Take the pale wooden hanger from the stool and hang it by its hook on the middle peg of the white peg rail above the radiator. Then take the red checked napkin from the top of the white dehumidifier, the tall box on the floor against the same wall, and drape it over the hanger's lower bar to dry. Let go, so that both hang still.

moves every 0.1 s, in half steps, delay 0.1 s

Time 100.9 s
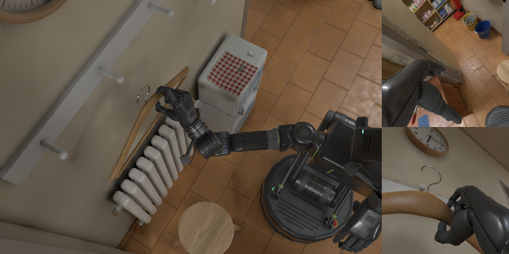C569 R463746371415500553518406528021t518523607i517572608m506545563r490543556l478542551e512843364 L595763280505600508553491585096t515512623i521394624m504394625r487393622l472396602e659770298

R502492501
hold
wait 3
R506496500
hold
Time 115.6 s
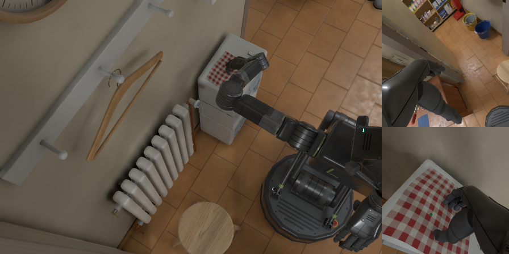C569 R539922484500600501416499554060t515509624i521584625m504584625r487585622l472587609e525842415 L595763280505600508553491585096t515512623i521394624m504394625r487393622l472396602e660770298

hold
R501504498
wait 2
Rt500505500i500495500m500495500r500495500l500493500
R501506498498500501500
Ri500495500r500495500l500493500
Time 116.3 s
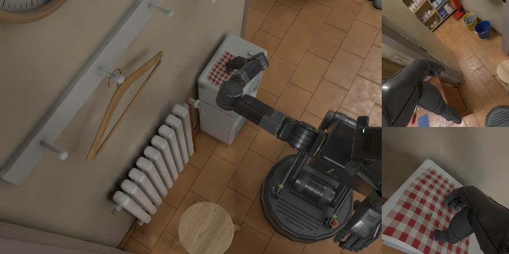C569 R539922484500600501416500554059t515509624i521583625m504584625r487584622l472585609e525842415 L595763280505600508553491585096t515512623i521394624m504394625r487393622l472396602e659770298

Rt500505500i500495500m500495500r500495500l500493500
R501506498500500500500t500505500i500495500r500495500l500493500
Rt500505500i500495500m500496500r500495500l501494500
R501508496t500505500i500496500m500496500r500495500l501494500
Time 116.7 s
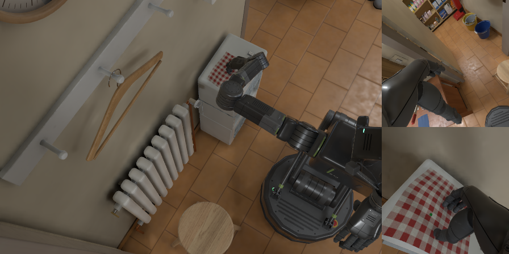C569 R539922484500600500416500554051t515512624i521577625m504578625r487577622l472575609e525842415 L595763280505600508553491585096t515512623i521394624m504394625r487393622l472396602e659770298

Rt500505500i500495500m500496500r500495500l500495500
R501506496t500506500m500496500r500495500l500495500
Ri500496500m500496500r500495500l500495500
Rt500506500i500496500m500496500r500495500l500495500
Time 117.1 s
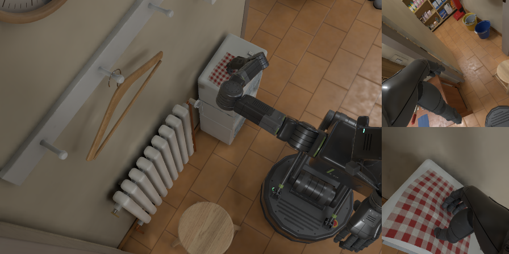C569 R539922484500600500416500554045t515513624i521574625m504573625r487572622l472569609e525842415 L595763280505600508553491585096t515512623i521394624m504394625r487393622l472396602e659770298

Rt500506500i500496500m500496500r500495500l500495500
Rt500506500i500496500m500496500r500495500l500496500
Rt500506500i500496500m500496500r500495500l500496500
Rt500507500i500496500m500496500r500495500l500496500
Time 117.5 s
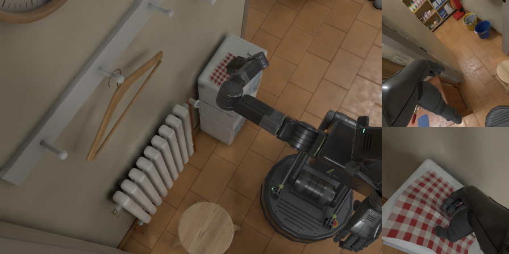C569 R539922484500600500416501554036t515517624i521569625m504568625r487565622l472562609e525842415 L595763280505600508553491585096t515512623i521394624m504394625r487393622l472396602e659770298

Ri500496500m500496500r500495500l500496500
Rt501507500i500496500m500496500r500495500l500496500
Rt501507500i500495500m500496501r500495500l500496500
Rt501508499i500495500m500496500r500495500l500495500
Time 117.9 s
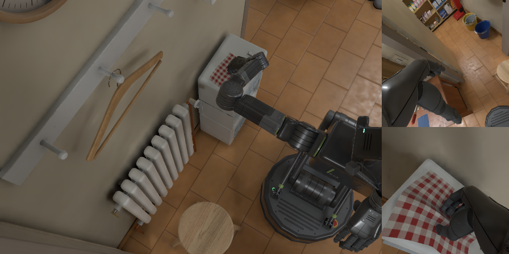C569 R539922484501600500416501554028t514521625i521565625m504563625r487559622l472557609e525842415 L595763280505600508553491585096t515512623i521394624m504394625r487393622l472396602e659770298

Rt500508500i500495500m500495500r500495500l501495500
Rt500508500i500495500m500495500r500495500l501495500
Rt500506500i500495500m500495500r500494500
Rt500502500i500495500m500495500r500494500l500498500
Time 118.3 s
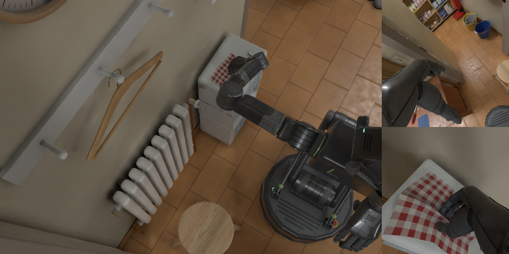C569 R539922484501600500416501554016t515527625i521559625m504557625r487553622l472551609e525842415 L595763280505600508553491585096t515512623i521394624m504394625r487393622l472396602e659770298

R501506498i500495500m500495500
Ri500495500m500495500
Ri500494500m500495500
Ri500494499m500495500
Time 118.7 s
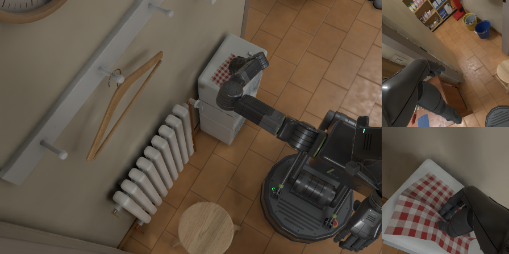C569 R539922484501600500416501554008t514529625i521553626m504551625r487547622l472549609e525842415 L595763280505600508553491585096t515512623i521394624m504394625r487393622l472396602e659770298

Rt501510498i500496498m500499499
Rt502521494i499492496m500497497
Rt503530489i499489494m501495496
Rt504529488i499486494m501493497
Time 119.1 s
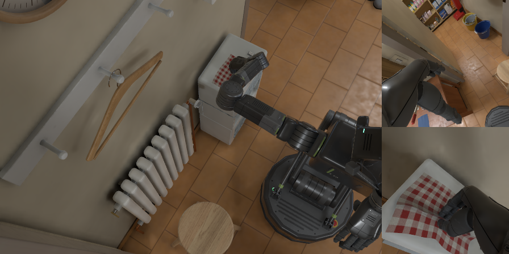C569 R540922484501600500416501554001t515532624i521548625m504548625r487547622l472549609e525842415 L595763280505600508553491585096t515512623i521394624m504394625r487393622l472396602e659770298

hold
Rm500493497
Rt504528488i500484493m500493496
hold
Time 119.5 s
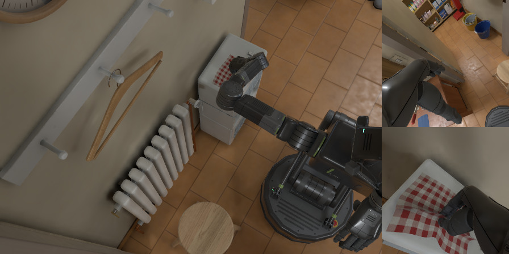C569 R539922484500600500416500554000t515535624i519550625m504547625r487547622l472549609e525842415 L595763280505600508553491585096t515512623i521394624m504394625r487393622l472396602e659770298

hold
Rt503528488m501493496
hold
hold
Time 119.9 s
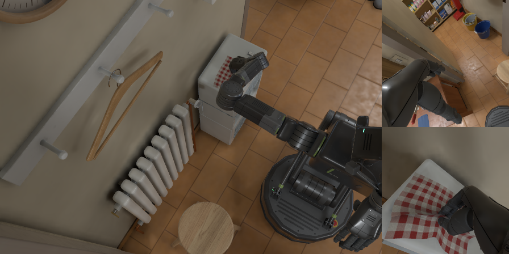C569 R540922484500600500416500554000t516536624i521549625m505547625r487547622l472549609e525842415 L595763280505600508553491585096t515512623i521394624m504394625r487393622l472396602e659770298

Rm499492496
hold
hold
Rt503528488i498483493
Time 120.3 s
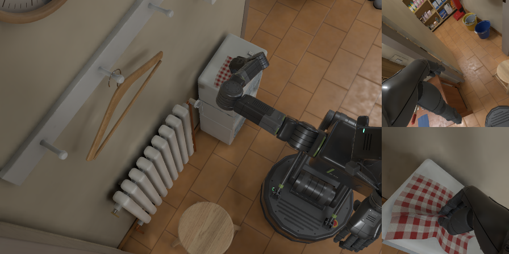C569 R540922484500600500416500554000t516537624i522549625m503546624r487547622l472549609e525842415 L595763280505600508553491585096t515512623i521394624m504394625r487393622l472396602e659770298

hold
R499496498i498483492
R501490498
R501480498
